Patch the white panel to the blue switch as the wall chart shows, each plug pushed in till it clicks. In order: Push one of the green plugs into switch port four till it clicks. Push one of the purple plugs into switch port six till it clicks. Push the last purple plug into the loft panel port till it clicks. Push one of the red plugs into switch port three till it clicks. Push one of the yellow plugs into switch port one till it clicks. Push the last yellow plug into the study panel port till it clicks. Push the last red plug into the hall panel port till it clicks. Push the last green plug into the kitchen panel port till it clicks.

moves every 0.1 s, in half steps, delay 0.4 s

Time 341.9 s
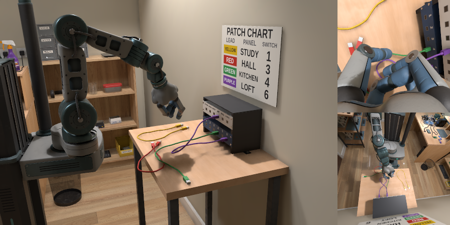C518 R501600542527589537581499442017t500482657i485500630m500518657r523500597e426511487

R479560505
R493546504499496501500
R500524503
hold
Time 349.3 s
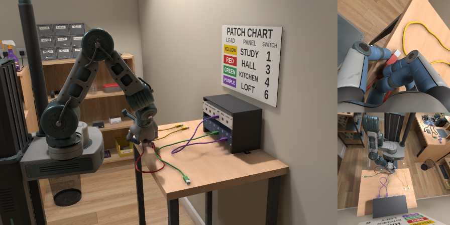C518 R469630549487577563598500521017t500480654i485500630m500516659r523500597e446522489

R501480496m500503499
R509468487m500504499
R520470472503500500500
R530480462506500503500
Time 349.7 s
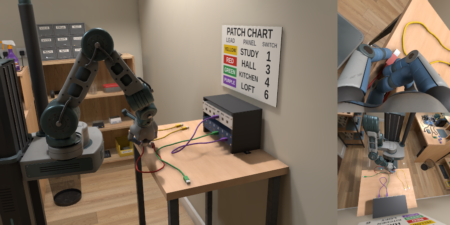C518 R469629549487577563598500521013t500482657i485500630m500514659r523500597e446522489

R534486458506500503500
R537490455507500501500m500501499
R535492454507500501500
R535494456507500501500
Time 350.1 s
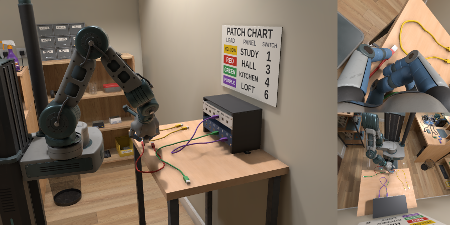C518 R472624544486576564598500521016t500482657i485500630m500517658r523500597e444520485

R530494462504500501500
R523494472504500501500
hold
R504500496
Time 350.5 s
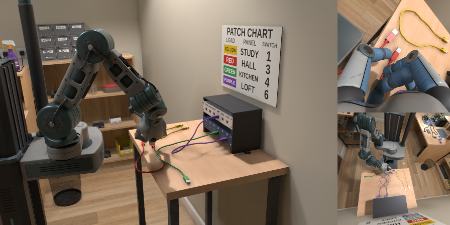C518 R479622536486573567598500521017t500482657i485500630m500518657r523500597e447522480

hold
hold
R496512516504500501500
R493526531511498502500e526526502
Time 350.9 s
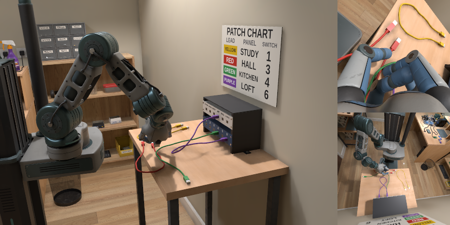C518 R483621531485571569598500521017t500482657i485500630m500518657r523500597e450524476

R489534539513498504500
R490534534513500504500
R492528526509500503500
R498524514
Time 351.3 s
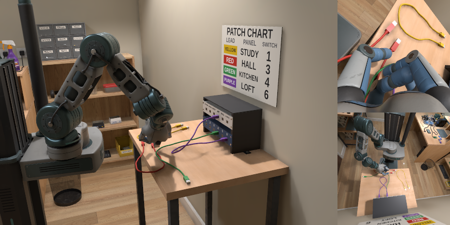C518 R482622533485569571598500521017t500482657i485500630m500518657r523500597e451525476

R499514504
R499506501
hold
hold
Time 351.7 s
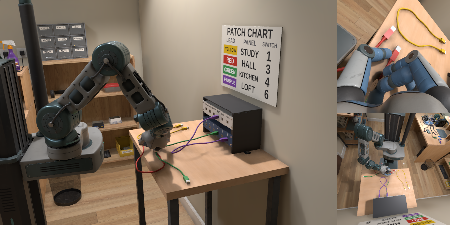C518 R481629540483563575598501522017t500482657i485500630m500518657r523500597e458532477

R499506504
R499508507
hold
hold
Rt500507500m500494500
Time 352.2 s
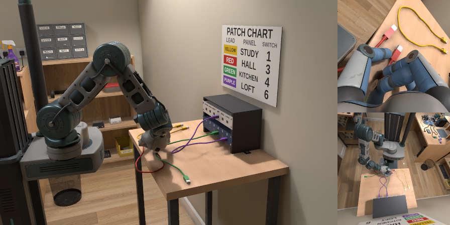C518 R481629540483564575598500522017t500482657i486500630m500518657r523500597e459532478

hold
hold
Rt500504499m500494499
Rt500506498m500491498
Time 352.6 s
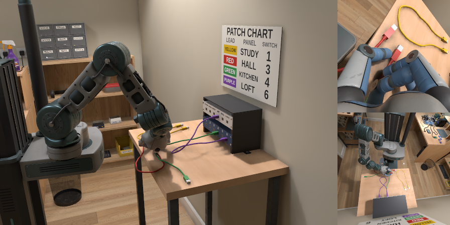C518 R481630540483564575598500521017t500482657i486500630m500518657r523500597e459532478

Rt500507497m500488497
Rt500509496m500486495
Rt500510495m500484493
Rt500512494m500483491
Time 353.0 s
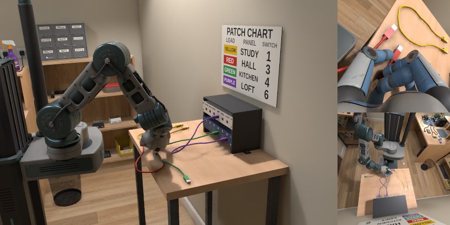C518 R481630540483565575598500521010t500486658i486500630m500515658r523500597e459532478

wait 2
R497486506503510500500
R497468506503520500500
R503462511503530500500
R513470515500538500500
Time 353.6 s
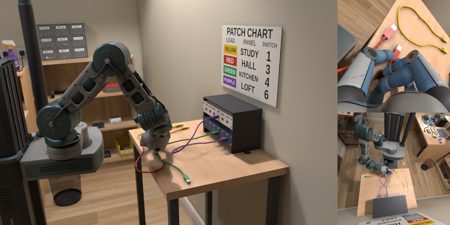C518 R481630540484564575598500521007t500487658i486500630m500513660r523500597e459532478

R523482522499544501500
R528490526497544500500
R532494527497544500500
R533494526497546500500e463484528
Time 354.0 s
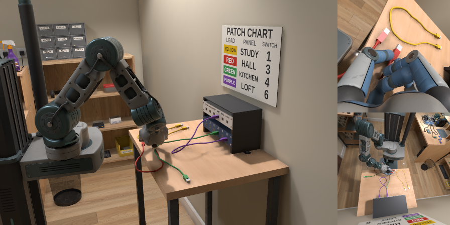C518 R481625541493564577600500509007t500487658i486500630m500513660r523500597e452527478

R535494524497546500500e457484531
R540490521499546499500
R547488520499546499500
R550488517501546499500
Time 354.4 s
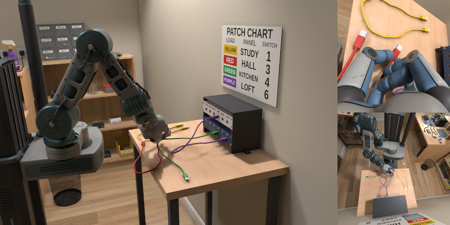C518 R488622546517565574597500477007t500487658i486500630m500513660r523500597e445522483

R550486514501546499500
R553486511500546497500
R560484509501546496500
R561484508501546496500
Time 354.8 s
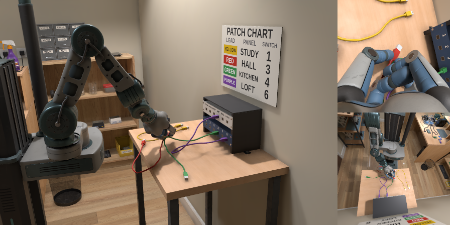C518 R498620551543566562582500443007t500487658i486500630m500513660r523500597e437518491

R565484501501544496500
R568484498501542496500
R565490495500536497500
R559498498497528500500
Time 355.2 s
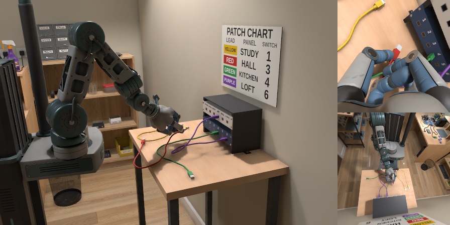C518 R508618552559565548563500422007t500487658i486500630m500513660r523500597e436517496

R551510501496518504500
R543518504495510509500
R533520509496504510500
R527518509496502510500
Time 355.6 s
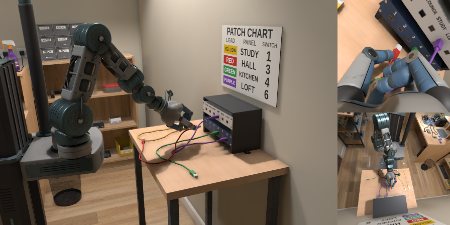C518 R522614552572562530539500408007t500487658i486500630m500513660r523500597e439518504

R514512505497500506500
R506502503
hold
hold
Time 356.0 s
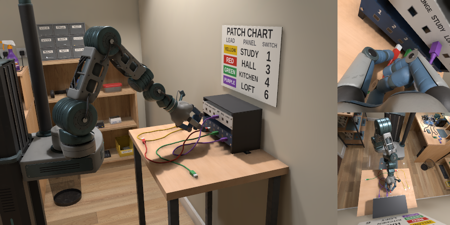C518 R532617552571567522530500405007t500487658i486500630m500514660r523500597e446521509

hold
R503502503493502499500
R504500504489504498500
R507500507490502496500
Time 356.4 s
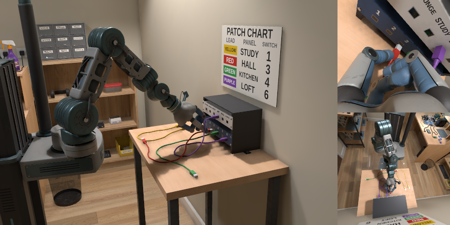C518 R533619553569569522530499405007t500487658i486500630m500514660r523500597e449522510

R507500504
hold
hold
hold
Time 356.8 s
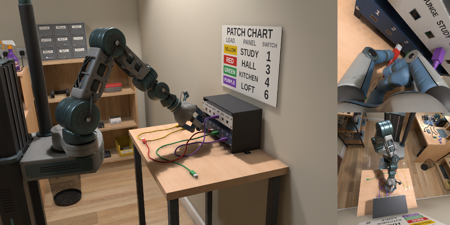C518 R534619553570569517528495404007t500487658i486500630m500514660r523500597e449522512

R497498500
R496498499
R500498500
R504500501
hold
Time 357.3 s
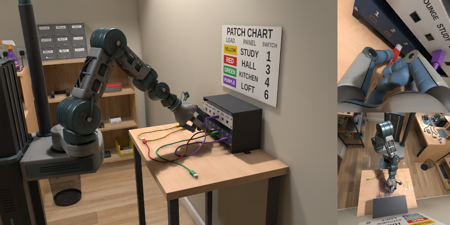C518 R535619554571568517529493404007t500487658i486500630m500514660r523500597e450523513

R501500501
hold
R501500501
hold
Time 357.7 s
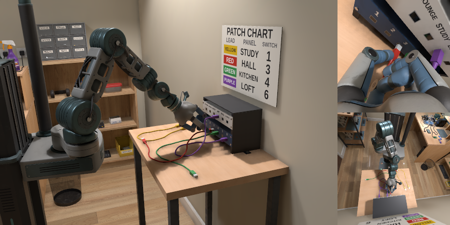C518 R535619554571568516529493404007t500487658i486500630m500514660r523500597e449523513

R500500500
R496500499
hold
R501500501
R506500503
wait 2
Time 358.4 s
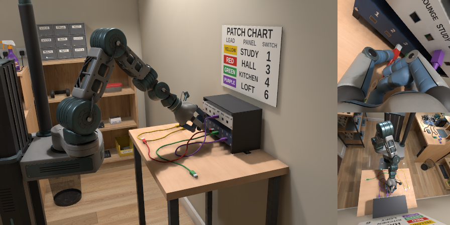C518 R535619554571568517529493404007t500487658i486500630m500514660r523500597e449523513

hold
R496500499
R491500497
R496500499
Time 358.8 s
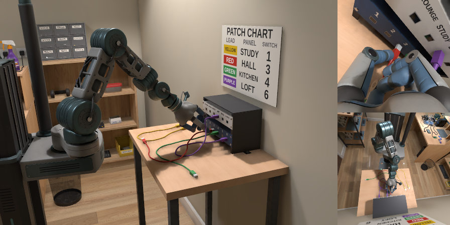C518 R535619554571568516529493404007t500487658i486500630m500514660r523500597e450523513

R501500501
hold
hold
hold
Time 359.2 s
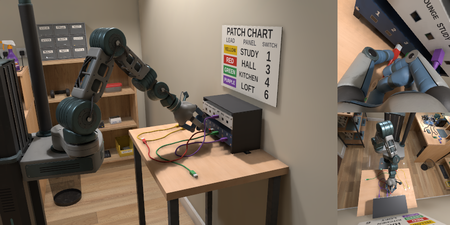C518 R534618553571568517529493404007t500487658i486500630m500514660r523500597e449523513

R499500499
hold
R500500500
R504500501
hold
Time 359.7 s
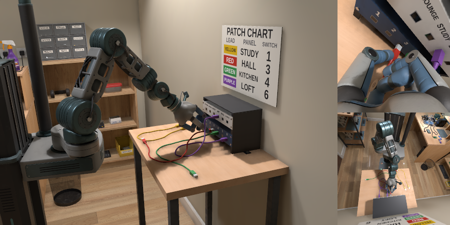C518 R534619554571568516529493404007t500487658i486500630m500514660r523500597e449523513

hold
hold
R504500501
R509500503
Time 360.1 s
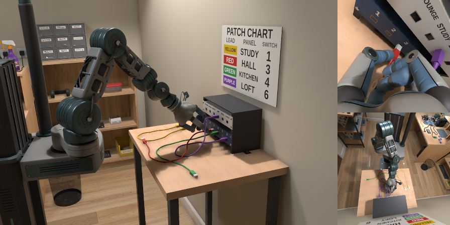C518 R535619554571568516529493404007t500487658i486500630m500514660r523500597e449523513

R509500503
R506500503
R509498503e500508500
R510500504
hold
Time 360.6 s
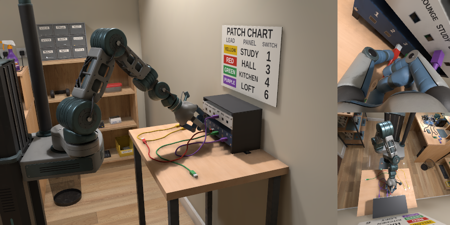C518 R535619554571569516529493404007t500487658i486500630m500514660r523500597e450523513

hold
R504500504499502501500
R507498504496504502500
R509500505
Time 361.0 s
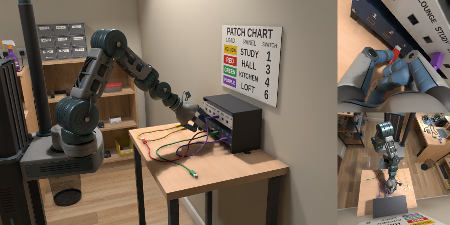C518 R536619554571569516528493404007t500488658i486500630m500514660r523500597e450524513

R509500505
R506500503500500500500
hold
hold
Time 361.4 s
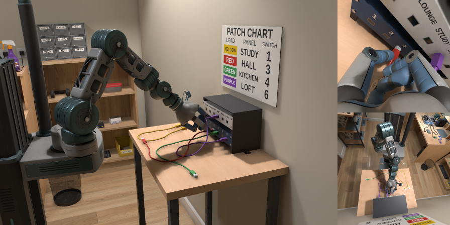C518 R536619554571569515527493404007t500488658i486500630m500514660r523500597e450524514

Rt500489499m500499500
Rt500484499m500499500
Rt500485497m500501500
Rt500494500m500501500
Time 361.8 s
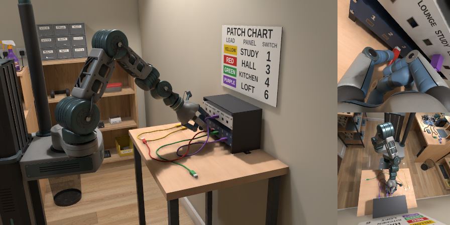C518 R537619554571569514527492404007t500488658i486500630m500514660r523500597e451524514

Rt500504501
Rt500508502
Rt500507501m500499500
hold
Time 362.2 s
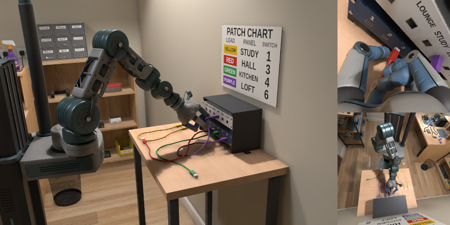C518 R538619555571569514526492404021t500474656i486500630m500514660r523500597e451524514

Rt500502500
hold
hold
R496504499503496506500
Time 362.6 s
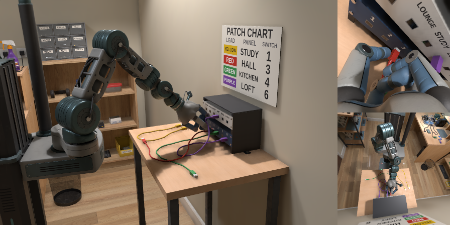C518 R538619555571569514526492404017t500480658i486500630m500515660r523500597e451524514

R490506496506494511500
R487508491506492514500m500498499
R488508492505492513500
R493506496m500499499
R497502497m500502499
